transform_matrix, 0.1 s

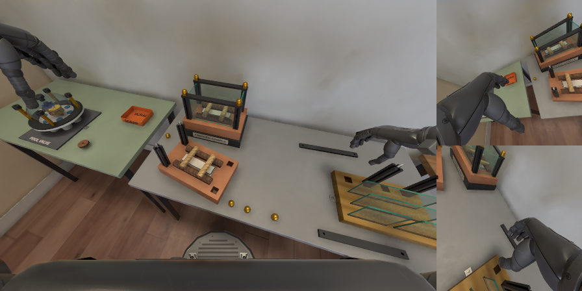R 359 -484 240, 0 1 -100, 96 28 1, 55, tips 15 12 124, 21 82 126, 4 82 125, -12 82 122, -28 84 109. L 370 357 473, 0 0 -100, -100 0 0, 96, tips 15 12 123, 21 -106 124, 4 -106 125, -13 -107 122, -28 -104 102. Base. Head 0 51. Camera 67 -1 649, 62 0 -78, 0 -100 0
right matrix: -0.281 0.960 0.004 0.359 0.960 0.281 0.013 -0.484 0.011 0.008 -1.000 0.240; gripper: 0.055; thumb: 0.015 0.012 0.124; index: 0.021 0.082 0.126; middle: 0.004 0.082 0.125; ring: -0.012 0.082 0.122; little: -0.028 0.084 0.109
left matrix: 0.000 -1.000 -0.001 0.370 -1.000 0.000 -0.003 0.357 0.003 0.001 -1.000 0.473; gripper: 0.096; thumb: 0.015 0.012 0.123; index: 0.021 -0.106 0.124; middle: 0.004 -0.106 0.125; ring: -0.013 -0.107 0.122; little: -0.028 -0.104 0.102
base: 0.000 0.000 0.000
head: -0.001 0.898

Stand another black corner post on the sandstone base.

right matrix: -0.075 0.997 0.007 0.351 0.997 0.075 0.003 -0.549 0.003 0.007 -1.000 0.234
left matrix: 0.000 -1.000 -0.002 0.370 -1.000 0.000 -0.003 0.357 0.003 0.002 -1.000 0.473
head: 0.000 0.897
